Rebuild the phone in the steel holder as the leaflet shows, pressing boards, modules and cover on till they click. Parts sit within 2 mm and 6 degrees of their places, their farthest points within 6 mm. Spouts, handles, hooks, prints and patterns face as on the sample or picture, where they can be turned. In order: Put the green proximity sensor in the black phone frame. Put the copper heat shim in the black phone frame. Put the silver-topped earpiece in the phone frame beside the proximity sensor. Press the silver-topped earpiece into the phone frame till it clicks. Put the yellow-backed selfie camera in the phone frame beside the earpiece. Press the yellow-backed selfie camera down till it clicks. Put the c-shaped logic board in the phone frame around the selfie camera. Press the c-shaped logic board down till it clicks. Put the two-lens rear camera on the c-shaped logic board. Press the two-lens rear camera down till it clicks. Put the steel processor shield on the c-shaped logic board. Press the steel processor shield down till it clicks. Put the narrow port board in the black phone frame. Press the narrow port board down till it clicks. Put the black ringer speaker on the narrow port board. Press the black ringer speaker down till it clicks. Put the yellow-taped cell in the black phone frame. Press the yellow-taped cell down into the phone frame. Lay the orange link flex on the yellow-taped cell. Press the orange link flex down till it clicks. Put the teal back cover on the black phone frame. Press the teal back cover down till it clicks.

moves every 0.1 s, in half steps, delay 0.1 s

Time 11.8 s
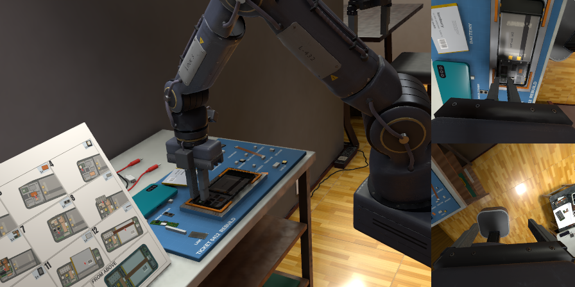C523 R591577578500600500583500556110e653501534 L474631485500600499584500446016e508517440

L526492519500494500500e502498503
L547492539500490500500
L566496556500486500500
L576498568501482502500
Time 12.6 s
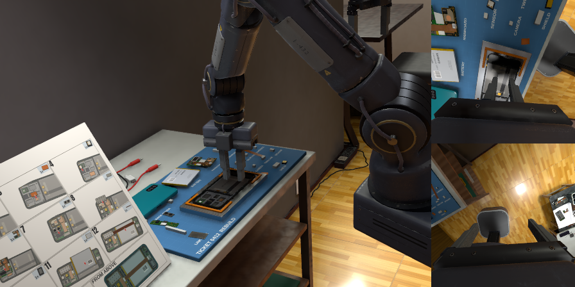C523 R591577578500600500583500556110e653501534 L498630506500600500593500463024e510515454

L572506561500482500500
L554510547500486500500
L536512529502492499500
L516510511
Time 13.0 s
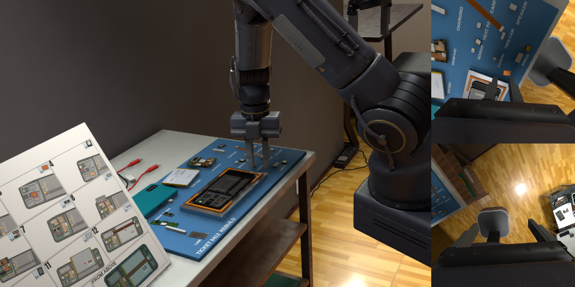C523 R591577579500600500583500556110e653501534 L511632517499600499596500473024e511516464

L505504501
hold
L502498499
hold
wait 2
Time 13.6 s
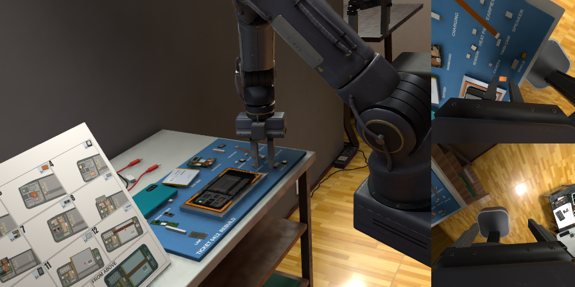C523 R591577578500600500583500556110e653501534 L512633518500600500597500474024e511517465

L501506497
L501512497
L501518497
L502518499500500500500
L502514499
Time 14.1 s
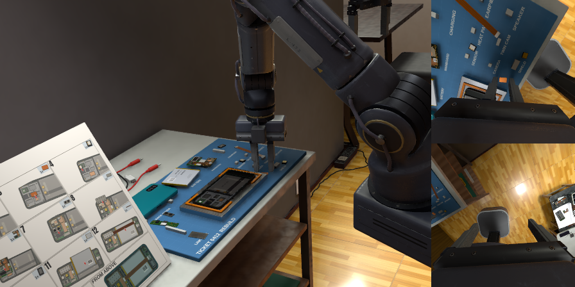C523 R591577578500600500583500556110e653501534 L512636518500600500597500474024e509518467

L502510499
hold
hold
hold
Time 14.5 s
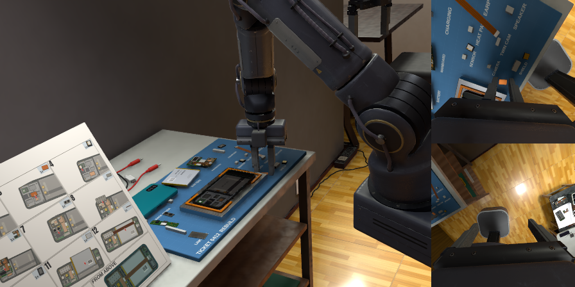C523 R591577578500600500583500556110e653501534 L512637518500600500597500474024e509519468

L502502499500500500497
hold
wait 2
L502502499500500500497
hold
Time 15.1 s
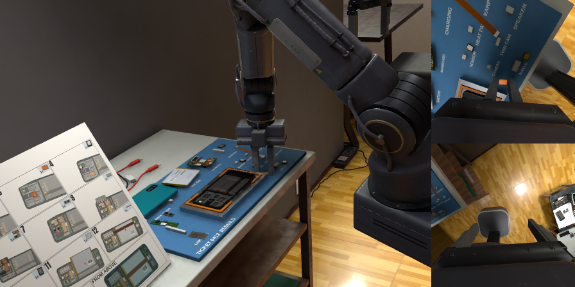C523 R591577578500600500583500556110e653501534 L512637518500600500597500474019e509519468

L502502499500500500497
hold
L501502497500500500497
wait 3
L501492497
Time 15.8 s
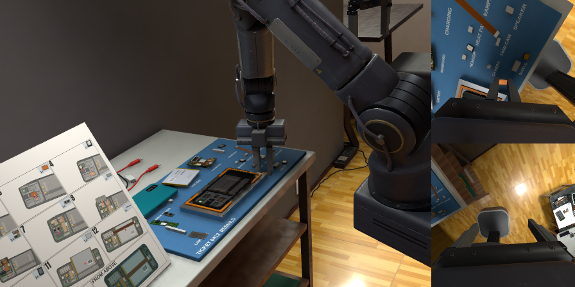C523 R591577579500600500583500556110e653501534 L512637518500600500597500474017e509519468

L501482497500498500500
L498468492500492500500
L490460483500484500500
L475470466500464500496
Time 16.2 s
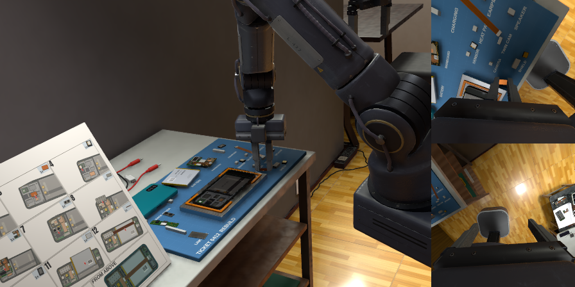C523 R591577579500600500583500556110e653501534 L511632517500600500598500480017e511516463

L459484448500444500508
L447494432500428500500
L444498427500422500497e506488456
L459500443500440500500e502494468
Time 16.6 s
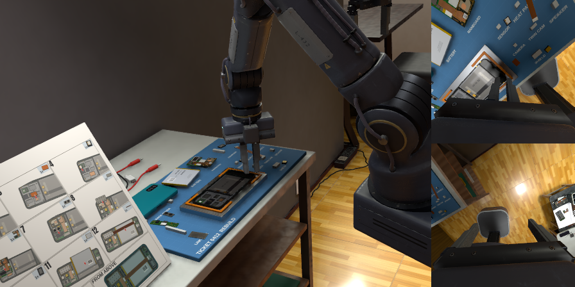C523 R591577578500600500583500556110e653501534 L501630504500600500596500527015e514512454

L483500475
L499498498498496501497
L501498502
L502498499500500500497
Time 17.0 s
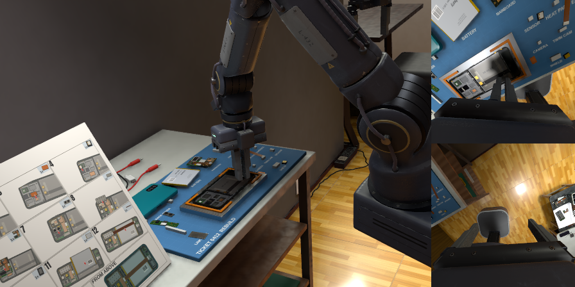C523 R591577579500600500583500556110e653501534 L498630501500600499593500538007e514512453

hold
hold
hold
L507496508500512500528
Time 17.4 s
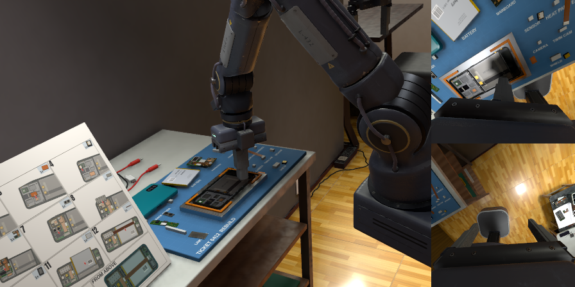C523 R591577578500600500583500556110e653501534 L498630501500600500593500538000e514512453

L513496518500526500500
L524496532500550500500
L532498546500570500500
L539498556501582502500
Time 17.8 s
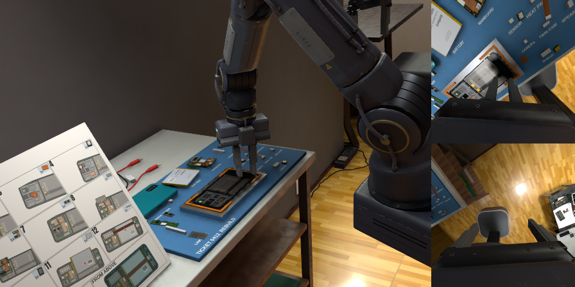C523 R591577578500600500583500556110e653501534 L503630507501600500600500506028e512513456

L540502558501584502500
L534512548500572500500
L526522536500554500500
L516524518502532499500
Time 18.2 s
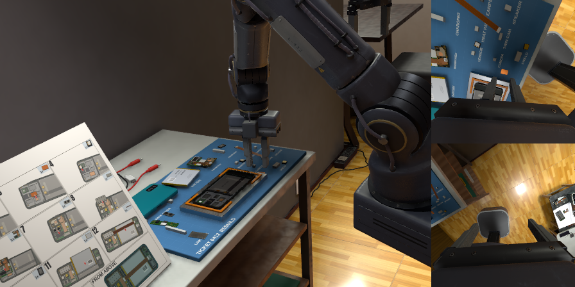C523 R591577579500600500583500556110e653501534 L509632518500600499590500456028e509517463

L507520508502514499500
hold
hold
L502498499
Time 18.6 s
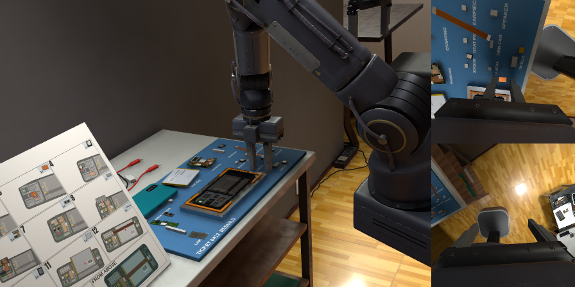C523 R591577578500600500583500556110e653501534 L510635519500600500587500450028e508519465

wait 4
L500506500501500502497
L500514500
L501514497498500501500
L501510497
